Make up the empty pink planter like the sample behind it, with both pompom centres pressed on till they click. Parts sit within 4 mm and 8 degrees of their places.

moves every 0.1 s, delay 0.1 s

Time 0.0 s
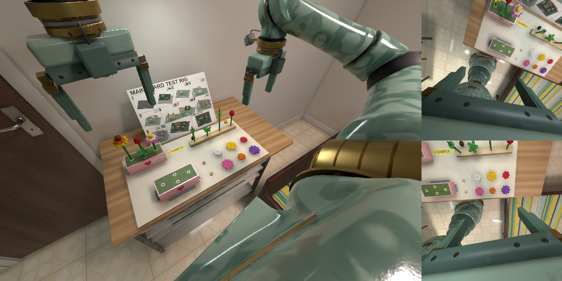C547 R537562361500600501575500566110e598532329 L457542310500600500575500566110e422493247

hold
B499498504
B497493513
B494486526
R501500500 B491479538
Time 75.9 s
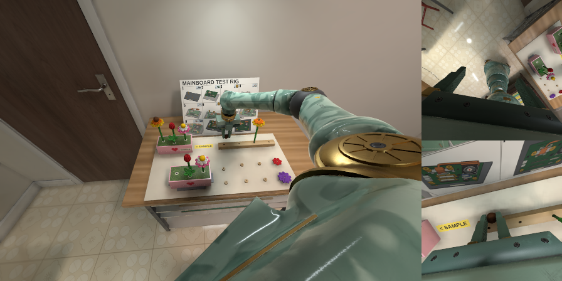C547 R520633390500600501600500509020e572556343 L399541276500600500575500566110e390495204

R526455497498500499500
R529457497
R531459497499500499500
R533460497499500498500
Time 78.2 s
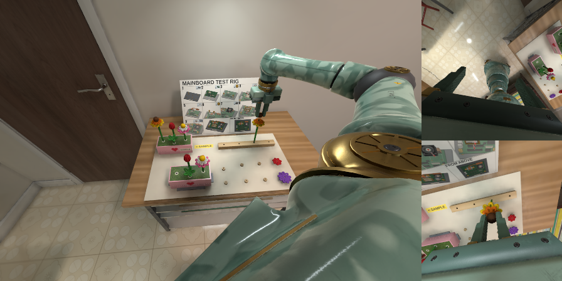C547 R554600386504600498600496509020e596540330 L399541276500600500575500566110e390495204

R498504496
R499505497
R501505498
R501505499
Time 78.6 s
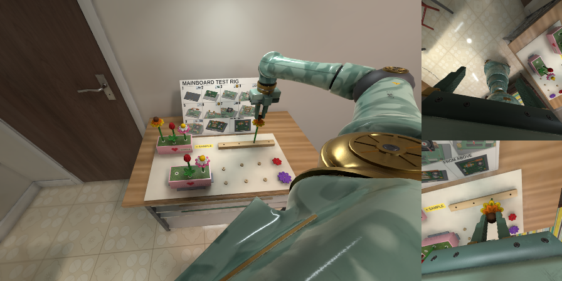C547 R553603385505600497599496509020e597540330 L399541276500600500575500566110e390495204

R501504499
R501503499
R502504499
R501505499
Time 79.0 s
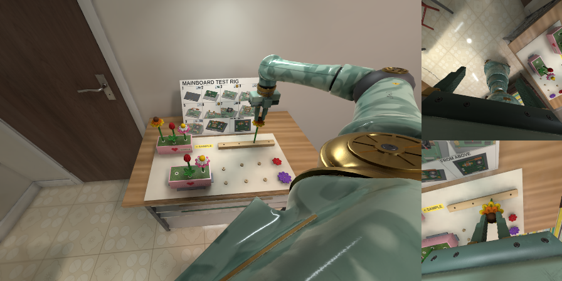C547 R554605385504600497599496509020e597540330 L399541276500600500575500566110e390495204

R501506499
R501509500
R502511500
R502512500
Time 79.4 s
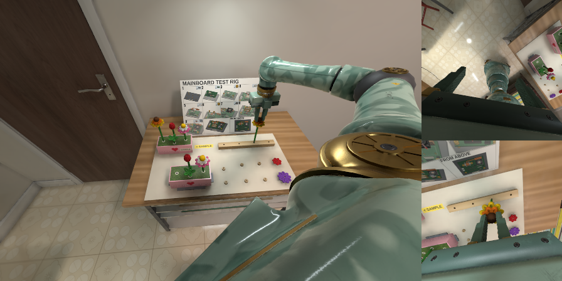C546 R554605385504600498600496509020e597541331 L399541276500600501575499566110e390496205

hold
R501501502500500500500
R501501501499500500500
hold
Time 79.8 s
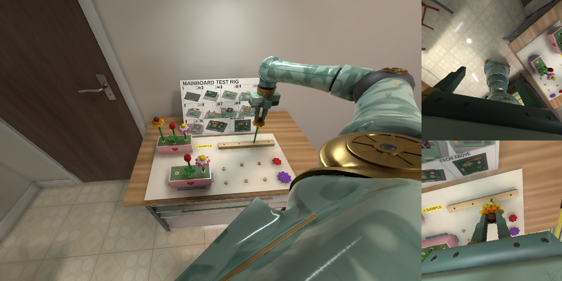C547 R554605385504600498600496509020e597540330 L399541276500600500575500566110e390495205

hold
hold
hold
R501500499
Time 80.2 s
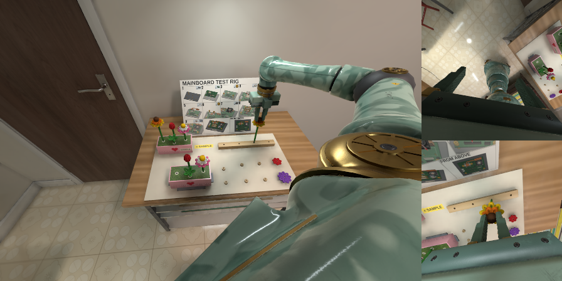C547 R554605385504600498600496509020e597540330 L399541276500600500575499566110e390495205

R500491499
R498479499
R488468500
R477464501
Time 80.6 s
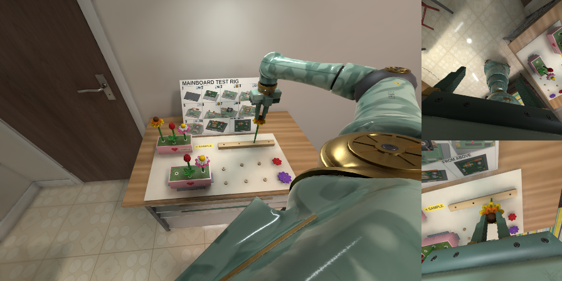C547 R553599385504600498600496509020e596540331 L399541276500600500575500566110e389495204

R465469501
R456477499500500500500
R451483495
R450486491500500501500
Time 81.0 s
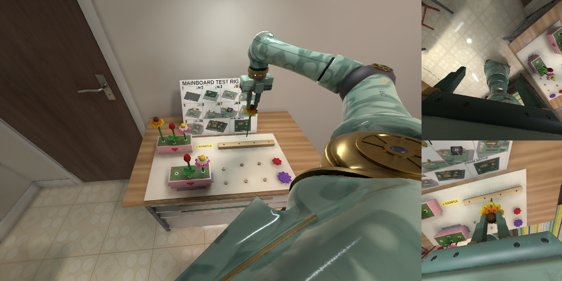C547 R537587385504600498600496509020e586541338 L399541276500600500575500566110e390495204

R451488488
R452490486501500501500
R452490483
R453491480
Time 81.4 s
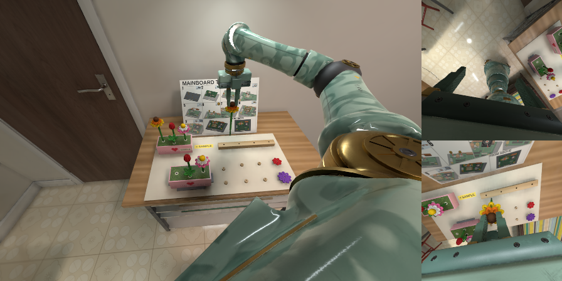C547 R515582379503600499600497509020e573540344 L399541276500600500575500566110e390495204

R455492477500500501500
R456493475
R457493472
R458495470500500501500
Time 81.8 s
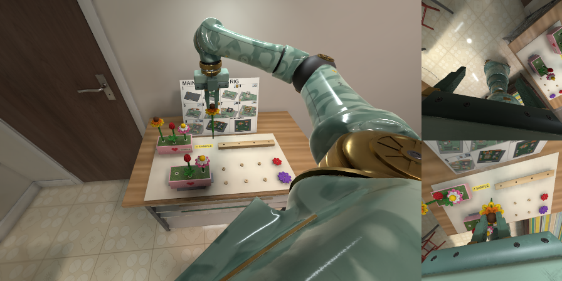C547 R495578369503600499600497509020e560538348 L399541276500600500575500566110e390495204

R460496467
R462497465500500501500
R465498463500500501500
R466500461500500502500
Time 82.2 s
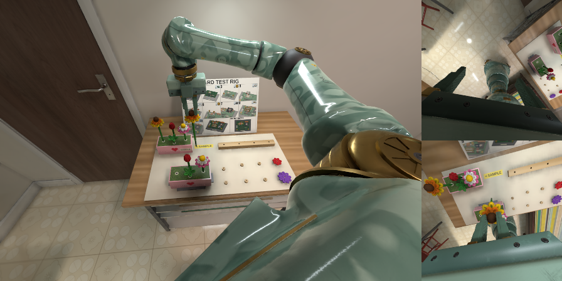C547 R478577354502600499600498509020e546535349 L399541276500600500575500566110e390495204

R469504460
R473508460
R482513468
R490517479500500501500e489513499
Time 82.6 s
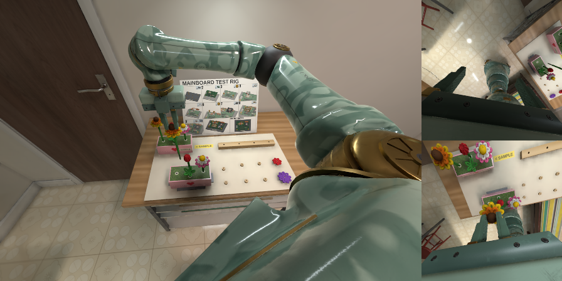C547 R465579337501600499600499509020e535535349 L399541276500600500575500566110e390495205

R496517490e494515499
R499513498
R501508500
R501504500
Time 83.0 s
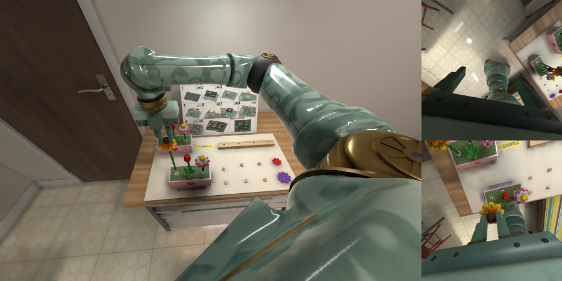C547 R463587333500600499600500509020e534540348 L399542276500600500575500566110e389496205

hold
hold
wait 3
R500501499501500500509
R501503497
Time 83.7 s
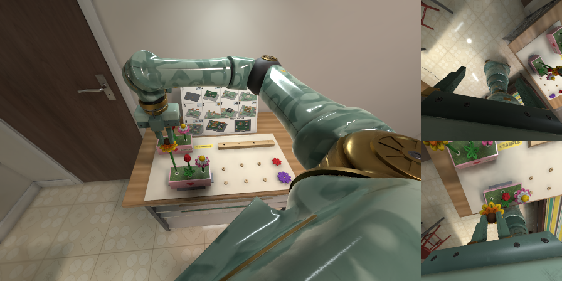C547 R463587333500600499600500509020e534540348 L399542276500600500575500566110e389496205

R501504496500500500509
R501504497500500500509
R501504497501500500509
R501504497501500500509
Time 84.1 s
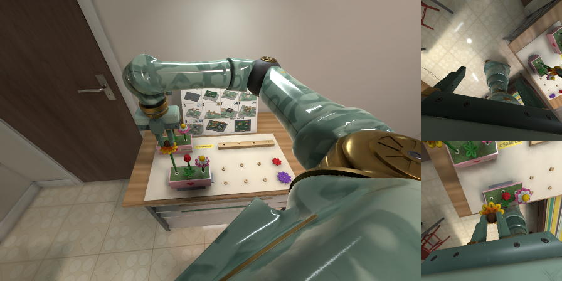C547 R463589332500600500600500509021e534541348 L399542276500600500575500566110e389496205

R501505498
R501505499500500500509
R500505499
R500505499500500500509
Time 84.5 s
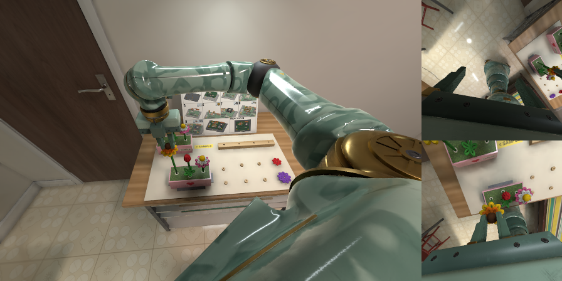C547 R464591332500600501600500508021e534542348 L399542276500600500575500566110e389496205

R500505500
R501505500
R501505500
R500505500
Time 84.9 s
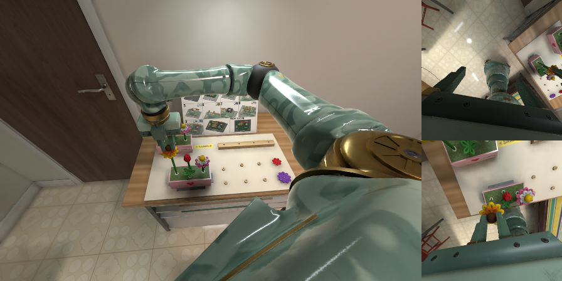C547 R464594332500600501600500508021e534544348 L399542276500600500575500566110e389496205

R500505499
R500505499
R501505499
R501505500
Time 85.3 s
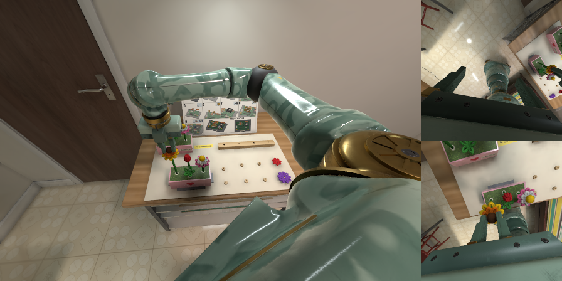C547 R464596332500600501600500508021e534546348 L399542276500600500575500566110e389496205

R500505500
R500505500
R501505499
R501504500
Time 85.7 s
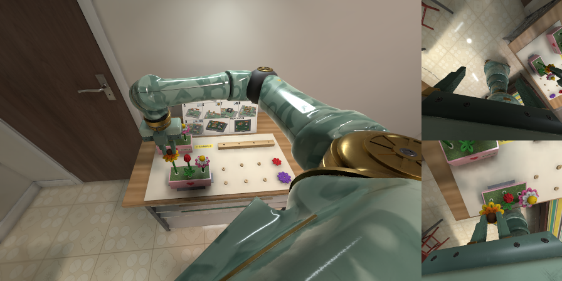C547 R464599332500600501600500508021e534547348 L399542276500600500575500566110e389496205

R500502500
hold
hold
R501501499500500500513
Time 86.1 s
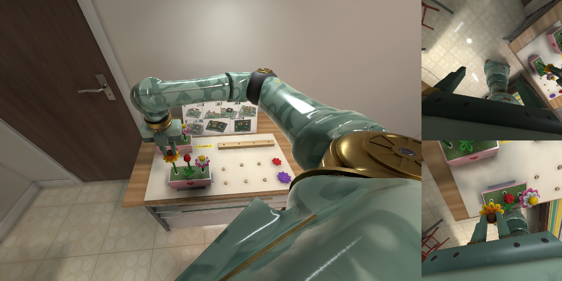C547 R463599332500600501600500508021e534547348 L399542276500600500575500566110e389496205

hold
hold
R500499500
R500498500
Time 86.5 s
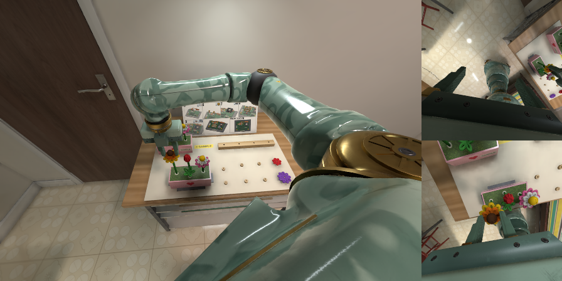C547 R464600331500600501600500508034e534548348 L399542276500600500575500566110e389496205

R500490500
R500480499
R500468498e497482501
R500459495499500500500
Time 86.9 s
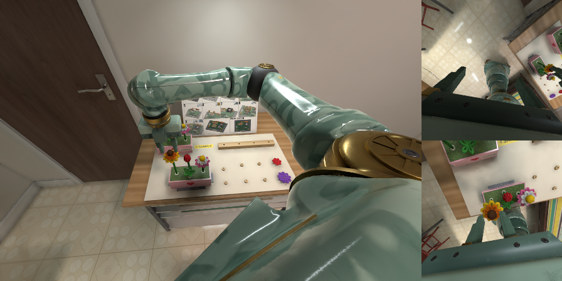C547 R464594331500600501600500508034e534545348 L399542276500600500575500566110e389496205

R503459487
R506464481
R507474480
R507484483
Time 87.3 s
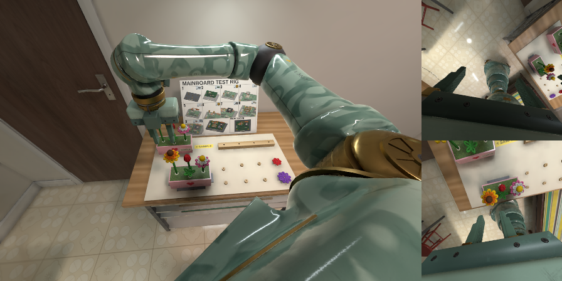C547 R466576324500600500600500509034e534531348 L399542276500600500575500566110e389496205

R505492490
R502497496
hold
hold
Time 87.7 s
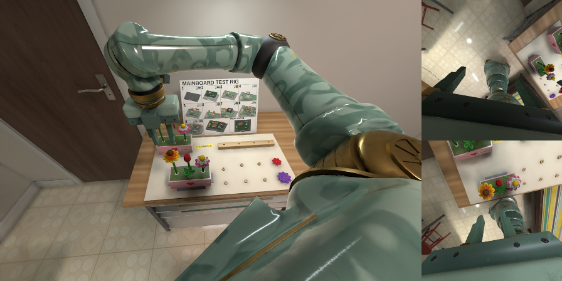C547 R467574322500600500600500509034e534529348 L399542276500600500575500566110e389496205

hold
hold
hold
hold
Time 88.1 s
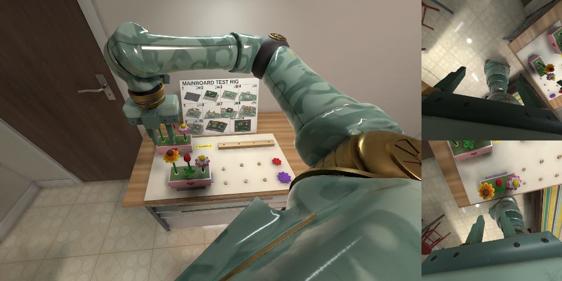C547 R467574322500600500600500509034e534529348 L399542276500600500575500566110e389496205

hold
hold
hold
hold
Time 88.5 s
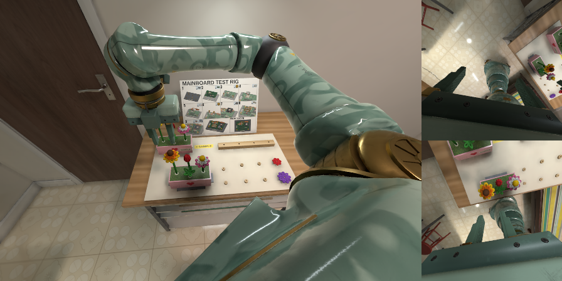C547 R467574322500600500600500509034e534529348 L399542276500600500575500566110e389496205

done
